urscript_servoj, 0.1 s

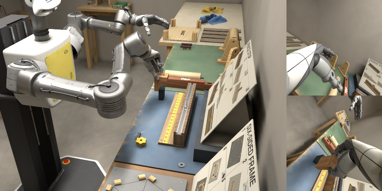R joints 84 30 -64 121 60 -67 13, 534 151 143, 42 1 -91, -1 100 1, 45, tips 13 19 134, 26 80 136, 7 80 136, -11 46 60. L joints -57 74 53 139 30 -22 126, 460 480 264, 72 -59 -38, -69 -70 -22, 104, tips 9 10 133, 25 -112 135, 6 -113 135, -11 -113 131. Torso joints 577. Base. Camera 809 -1088 750, -24 84 -49, 97 26 -2
servoj([1.4694, 0.5273, -1.1242, 2.1075, 1.0418, -1.1656, 0.2230]) # right
rq_move(145) # right
set_thumb([0.013, 0.019, 0.134]) # right
set_index([0.026, 0.080, 0.136]) # right
set_middle([0.007, 0.080, 0.136]) # right
set_ring([-0.011, 0.046, 0.060]) # right
servoj([-0.9914, 1.3002, 0.9294, 2.4280, 0.5174, -0.3889, 2.2067]) # left
rq_move(0) # left
set_thumb([0.009, 0.010, 0.133]) # left
set_index([0.025, -0.112, 0.135]) # left
set_middle([0.006, -0.113, 0.135]) # left
set_ring([-0.011, -0.113, 0.131]) # left
set_torso([0.577])
set_base([0.000, 0.000, 0.0000])

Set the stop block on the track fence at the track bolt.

servoj([1.4340, 0.6416, -1.1130, 2.1160, 1.1035, -1.1065, 0.1216]) # right
rq_move(182) # right
set_thumb([0.014, 0.042, 0.129]) # right
set_index([0.024, 0.068, 0.133]) # right
set_middle([0.006, 0.068, 0.132]) # right
servoj([-0.9843, 1.2954, 0.9157, 2.4278, 0.5088, -0.3877, 2.2057]) # left
set_torso([0.580])
set_base([0.000, 0.000, 0.0003])
